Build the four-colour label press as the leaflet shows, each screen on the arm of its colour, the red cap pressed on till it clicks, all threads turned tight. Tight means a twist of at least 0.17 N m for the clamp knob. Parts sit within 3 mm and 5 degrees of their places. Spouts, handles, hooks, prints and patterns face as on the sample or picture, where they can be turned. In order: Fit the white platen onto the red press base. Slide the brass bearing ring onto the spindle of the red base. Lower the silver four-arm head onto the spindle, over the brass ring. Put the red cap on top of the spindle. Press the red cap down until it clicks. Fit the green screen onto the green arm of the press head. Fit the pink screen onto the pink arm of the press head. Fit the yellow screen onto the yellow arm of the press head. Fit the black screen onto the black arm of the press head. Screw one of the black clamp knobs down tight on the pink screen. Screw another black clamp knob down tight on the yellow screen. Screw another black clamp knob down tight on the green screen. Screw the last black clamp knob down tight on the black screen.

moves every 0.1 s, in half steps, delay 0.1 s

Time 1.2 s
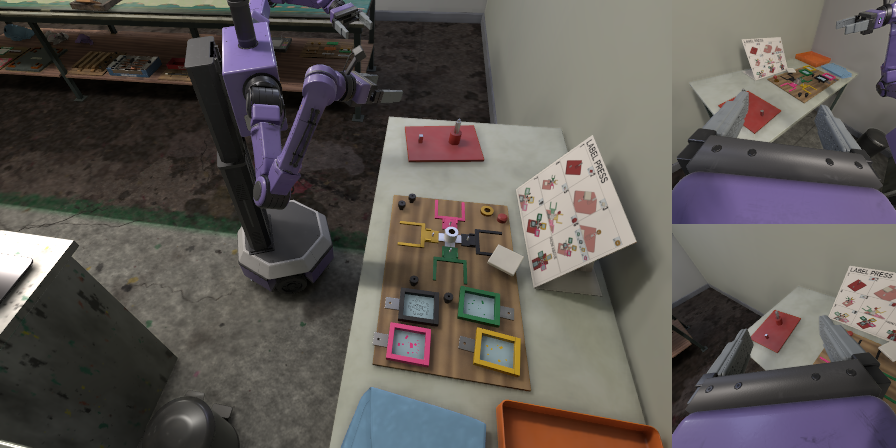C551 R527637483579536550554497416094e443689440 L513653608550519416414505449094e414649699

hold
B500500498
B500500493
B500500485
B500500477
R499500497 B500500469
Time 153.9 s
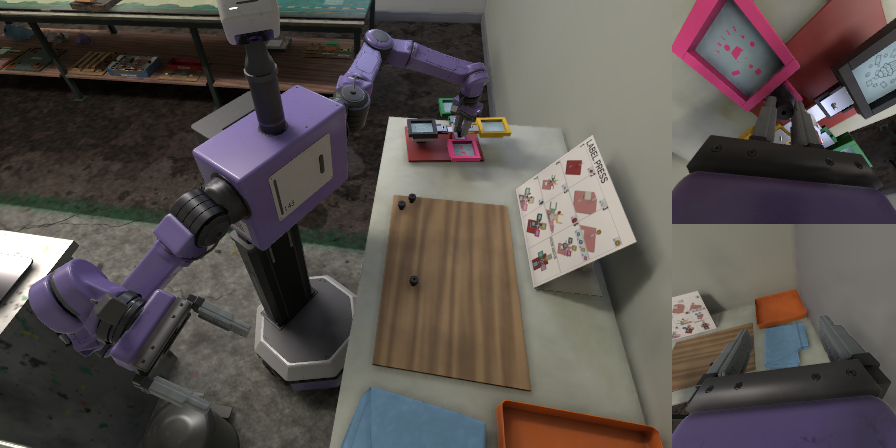C551 R457621293588536468467497406094e372673332 L603719537500600500441500581024e523639542

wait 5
L499496497500500500510
L499496497500500500507
hold
hold
L499502502500476500500
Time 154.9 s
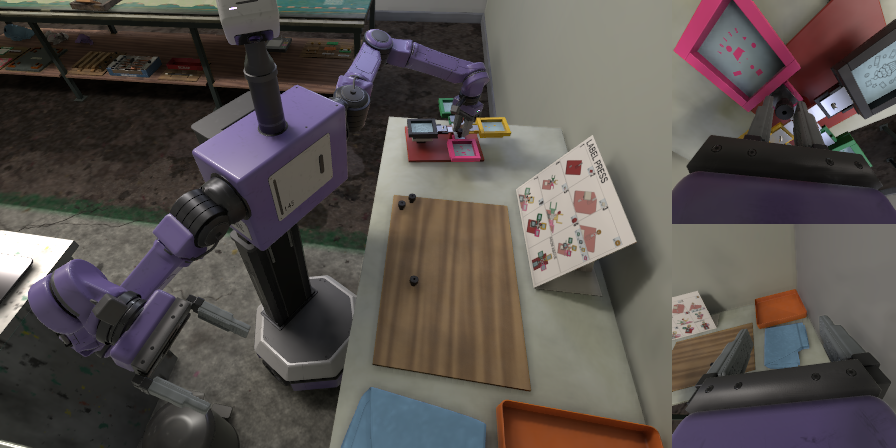C551 R457621293588536468467497406094e372673332 L603718536500600500441500581031e523639542

L501502503500432500500
L502500501500390500500e500502500
L500498500500368500500
L500500500500364500500
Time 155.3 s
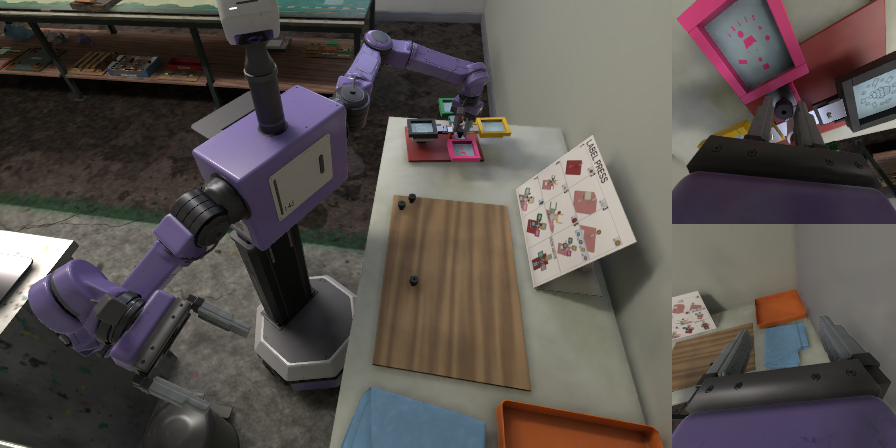C551 R457621293588536468467497406094e372673332 L603718537500600500418500558031e523639542

L500500500500364500500
L500500500500364500500
L500500500500362500500
L500500500500362500500
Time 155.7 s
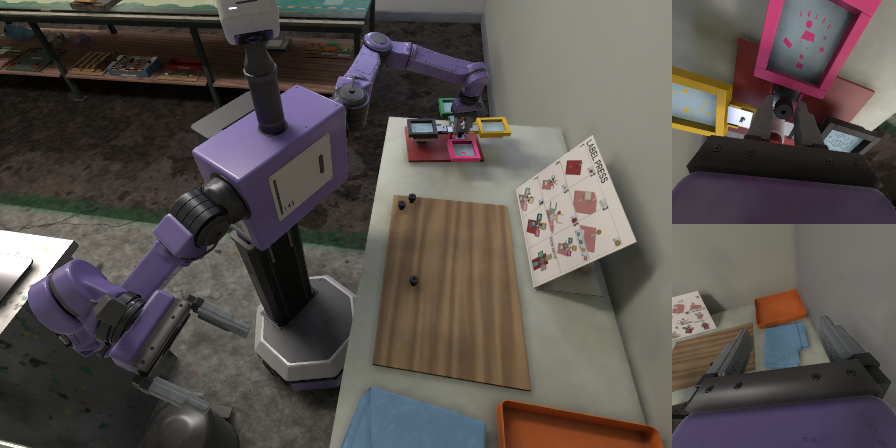C551 R457621293588536468467497406094e372673332 L603718537500600500402500479031e522641542

L500500500500362500500e497512501
L500500500500364500500
L500500500500364500500
L500500500500364500500
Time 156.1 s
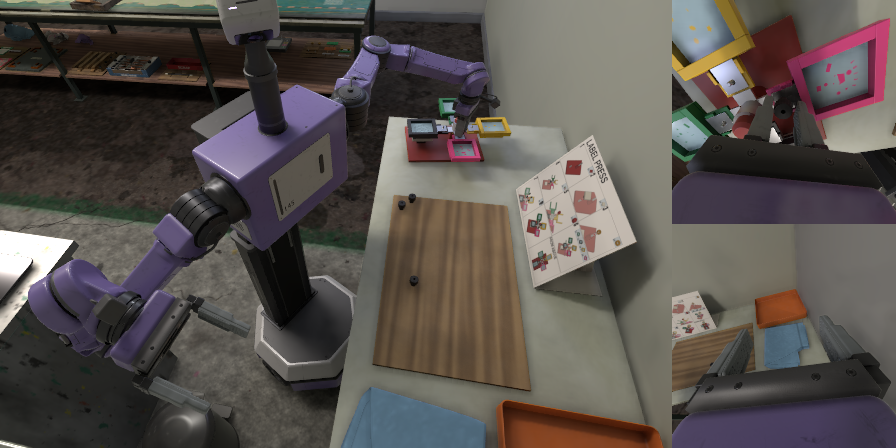C551 R457621293588536468467497406094e372673332 L603718537500600500450500413031e522644542

L499500502500362500500
L499500502500362500500
L500500500500362500500e496514500
L499500497500364500500
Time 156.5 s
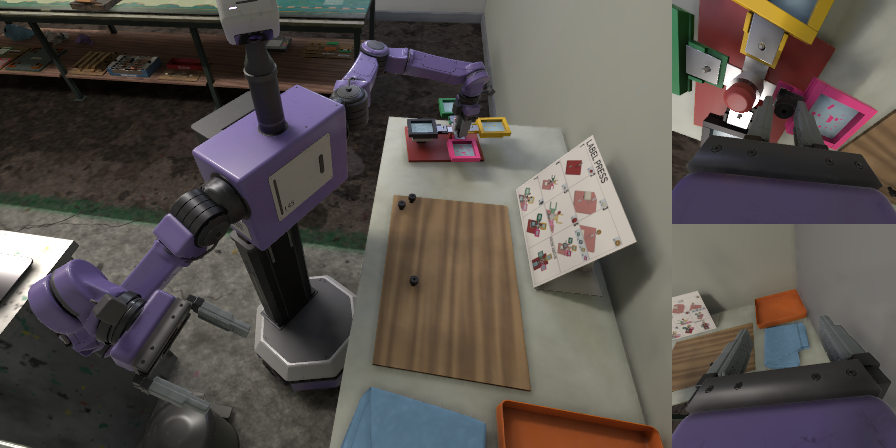C551 R457621293588536468467497406094e372673332 L603718537500600500531500405031e521647543

L500500500500364500500
L500500500500364500500
L500500500500362500500
L498500499499362502500
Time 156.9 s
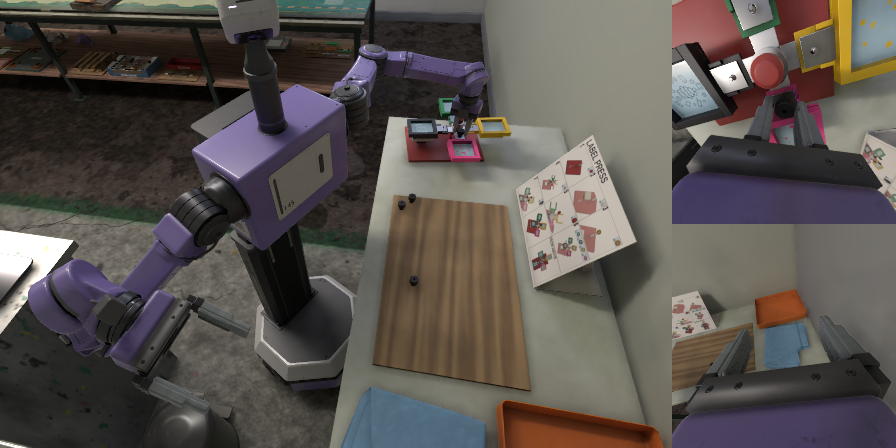C551 R457621293588536468467497406094e372673333 L603718537501600500591499458031e520650543

L500500500500362500500e498516499
L500500500500364500500
L500500500500364500500
L499498497500364500500
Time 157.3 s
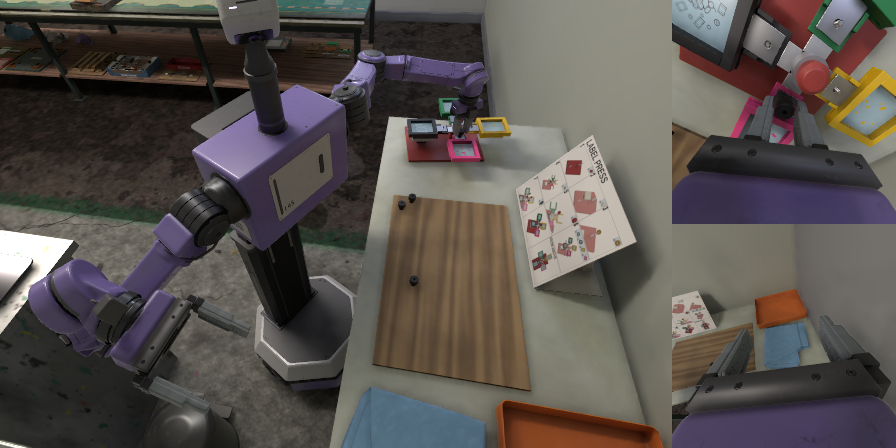C551 R457621293588536468467497406094e372673332 L603719537501600500592499540031e519654542

L500500500500362500500
L500500500500362500500
L500500500499362502500
L500500500500388500500
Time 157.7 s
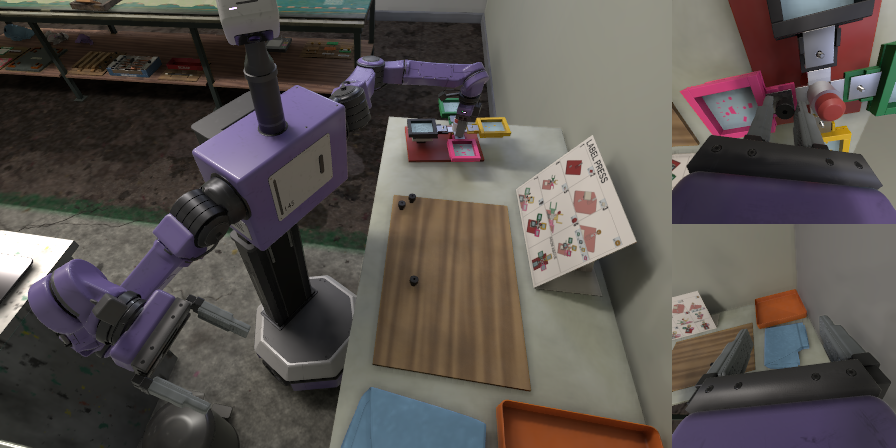C551 R457621293588536468467497406094e372673332 L603718537501600501532499595031e519659542

L500500500500432500500
hold
hold
L500500500500500500489
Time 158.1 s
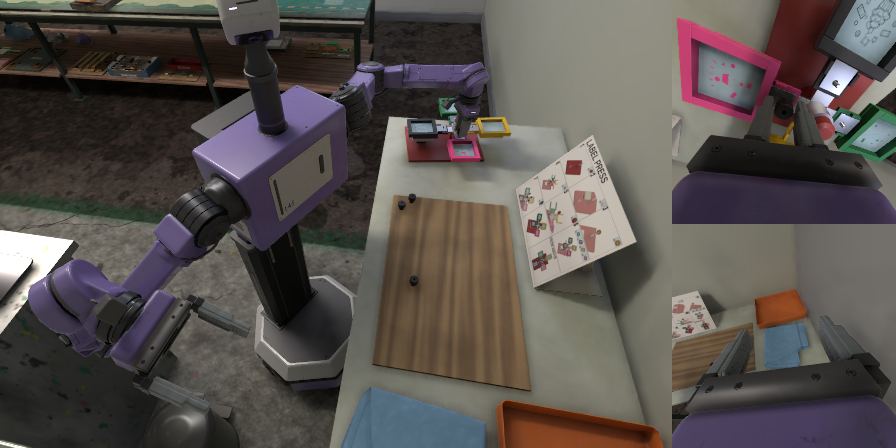C551 R457621293588536468467497406094e372673332 L603718537500600501482499598031e519662541

hold
hold
hold
L501500498500524500494
